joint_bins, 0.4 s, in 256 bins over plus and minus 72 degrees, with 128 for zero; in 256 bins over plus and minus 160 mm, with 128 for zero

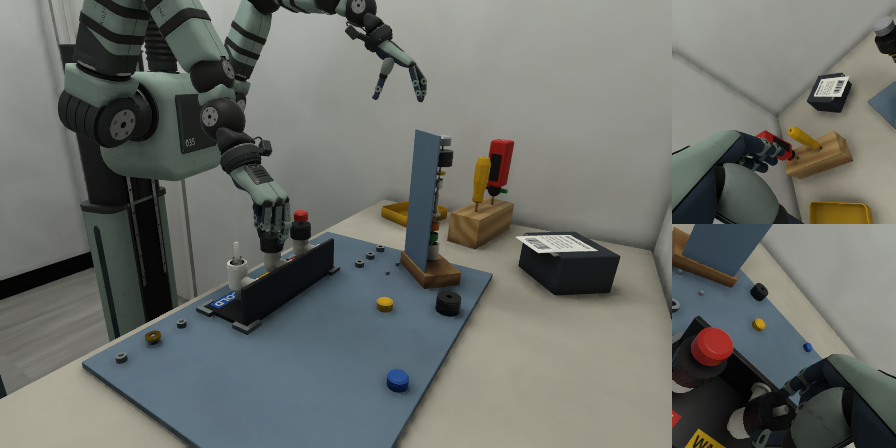R joints 159 2 1 138 18 13 24, 430 -263 108, -1 0 -100, 90 -43 -1, 20, tips 13 17 105, 13 62 106, 5 37 56, -8 35 50. L joints 158 4 27 87 30 -34 -6, 571 115 318, 0 0 -100, -100 0 0, 81, tips 13 10 103, 18 -89 104, 3 -89 105, -11 -90 102. Torso joints 651. Base. Camera 691 -817 352, -25 91 -34, 96 27 2

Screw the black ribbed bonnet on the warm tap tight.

115 111 145 105 161 72 209 15 128 130 128 127 127 128 128 128 128 128 128 129 128 128 128 128 128 128 128 255 128 128 128 128 128 128 128 128 128 128 128 128 128 128 128 128
